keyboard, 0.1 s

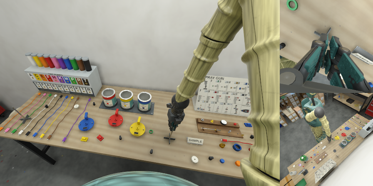R 203 681 419, 0 100 -1, 100 0 10, 7. Base. Camera 817, 0 68 73, 100 0 0

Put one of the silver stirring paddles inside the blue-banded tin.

> r13 w1 x7
